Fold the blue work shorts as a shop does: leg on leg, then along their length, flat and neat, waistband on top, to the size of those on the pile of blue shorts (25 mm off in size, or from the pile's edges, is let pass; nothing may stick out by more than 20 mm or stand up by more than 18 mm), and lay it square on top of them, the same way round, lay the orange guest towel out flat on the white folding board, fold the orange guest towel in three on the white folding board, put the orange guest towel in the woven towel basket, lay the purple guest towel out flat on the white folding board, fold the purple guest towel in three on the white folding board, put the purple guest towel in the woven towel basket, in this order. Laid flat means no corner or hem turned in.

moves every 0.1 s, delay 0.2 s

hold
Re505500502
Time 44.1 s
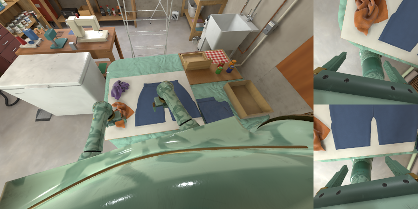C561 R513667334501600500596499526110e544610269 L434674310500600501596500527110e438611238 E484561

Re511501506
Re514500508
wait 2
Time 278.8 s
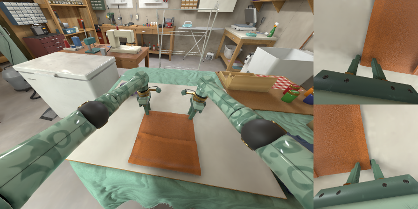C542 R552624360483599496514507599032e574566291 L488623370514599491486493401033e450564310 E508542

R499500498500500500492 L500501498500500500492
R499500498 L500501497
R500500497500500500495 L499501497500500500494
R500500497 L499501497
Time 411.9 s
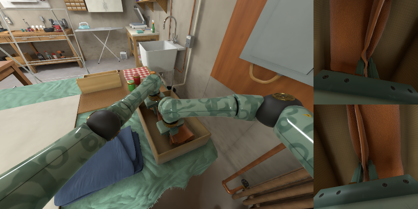C542 R518621328508599515591486539020e582551301 L502621366513599505409513461010e463563299 E500542

R497499499499500502500 L496499498499500503500
R496498498500500502508 L497499498499500503520
R495498497499500503500 L496498497499500503500
R495498497499500503508 L495497497499500503508
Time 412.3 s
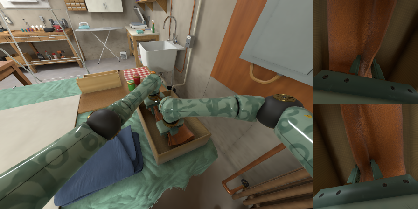C542 R517621328505599513591490539030e583552301 L501621366509599504408510461030e463563299 E500542

R494497497499500503500 L494497497498500504500
R493496497498500504508 L493496496498500504508
R493495497498500504500 L493495496499500503500
R494495497499500503500 L494495497499500503500
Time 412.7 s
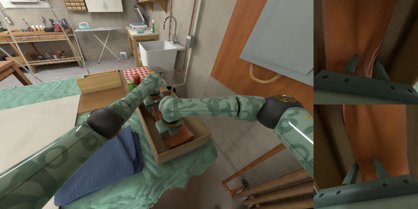C542 R515620327501599512592494539046e583553301 L499620365504600502408505461046e464561299 E500542

R495493497499500503500 L494494497499500503500
R496492497499500503500 L495492497499500503500
R495490497499500502500 L496490498499500502500
R495488498499500502500 L496488498499500502500
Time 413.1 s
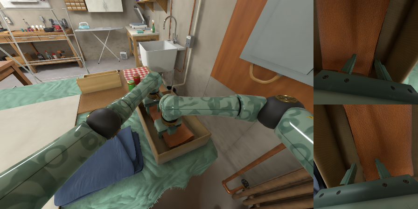C542 R512618325496599510592500539054e584552301 L496618364500600500408500461054e463562299 E500542

R496487498499500502500 L496486498499500502500
R497486498 L496485497499500502500
R497485497500499500500e500495501 L496485497499499501500
R498484497500498500500 L495485498500498500497
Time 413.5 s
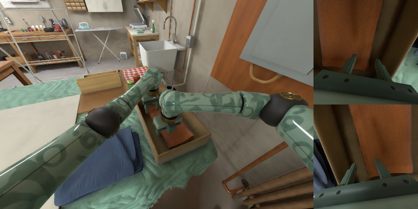C542 R510613325492599508592504539054e584550301 L494613363497600499408496461054e462561299 E500542

R499483497500497499500 L495483498501497499497
R499482496501497499497 L495482497501497499500
R499481495501497499500 L495481496500497499500e491500502
R500480495500497498500 L495480497500498499500
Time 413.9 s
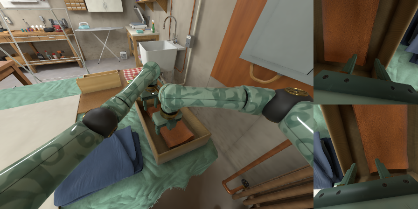C542 R510607324492599508591504541054e584546301 L493607362496600499409496459051e460562300 E500542

R500479496500498498500 L494478497501498499500
R500478495501498499500 L494477497501497498500e488494504
R501476494501497499500 L494476497500497498500e484488506
R502477494500497499500 L494477496500497499500e485487506
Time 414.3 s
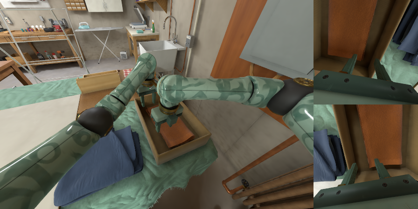C542 R509597322494599509589501545051e583540302 L490597361498600500411498455051e456563300 E500542

R501485497500498499500 L496486497e491492504
hold
hold
hold
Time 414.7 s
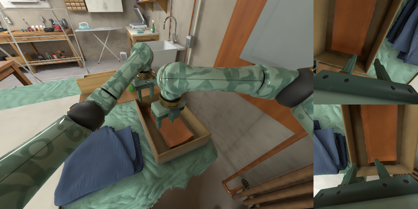C542 R510589320495599510587500549051e584533301 L488588360500600501413500451051e450559303 E500542

hold
B499502500
B498506501
B498510502
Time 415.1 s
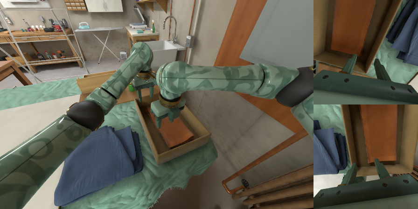C542 R510589320495599509587500549051e583533301 L488588360500600500413500451051e450558303 E500542

B497514503
B495518504
B494522504
B493526504
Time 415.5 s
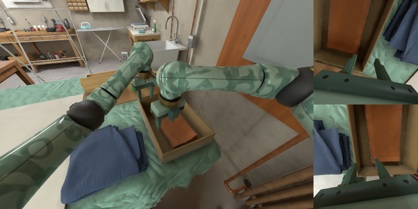C542 R510589320495599509587500549051e584533301 L488588360500600500413500451051e451558303 E500542

B492530505
B491534507
B490537507
B489540507
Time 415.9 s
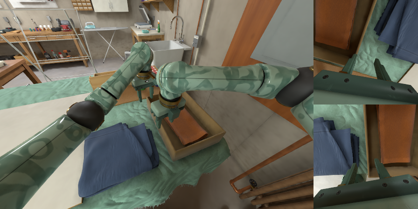C542 R510589320495599509587500549051e583533301 L488588360500600500413500451051e450558303 E500542

B489542508
B488545509
B487549509
B486551510
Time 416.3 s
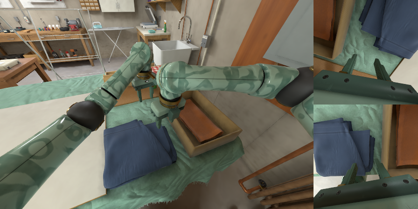C542 R510589320495599509587500549051e586533302 L488588360500600500413500451051e453558304 E500542

B486552510
B485555510
B485556510
B484557511
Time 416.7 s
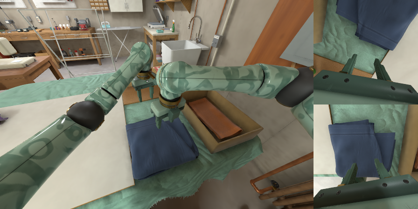C542 R510589320495599509587500549051e587533302 L488588360500600500413500451051e454558304 E500542

B484558511
B484559511
B484560511
B484561512
